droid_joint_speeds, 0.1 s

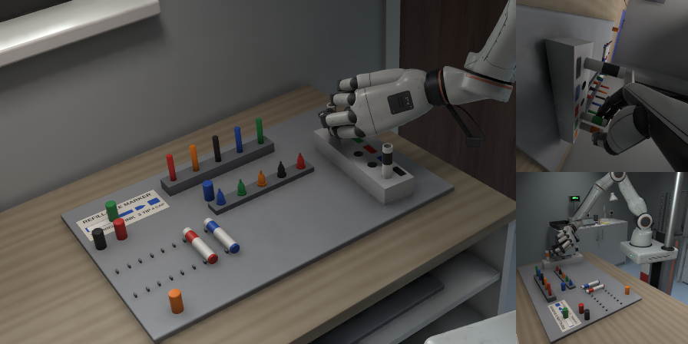R joints 13 27 116 -64 -74 -15, 701 82 107, 88 25 -41, -27 96 2, 22, tips 21 45 176, 34 88 178, 9 89 178, -14 57 92, -31 57 81. Torso joints 510. Base. Camera -476 557 858, 80 -20 -56, -30 -95 -9

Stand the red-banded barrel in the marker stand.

[-0.18, -0.39, -0.01, -0.54, 0.30, 0.76, 0.82, 0.001, -0.009, 0.001, 0.000, 0.010, 0.000, 0.000, 0.000, 0.000, 0.000, 0.000, 0.000, 0.000, 0.000, 0.000, 0.000, 0.000, 0.000, 0.00]
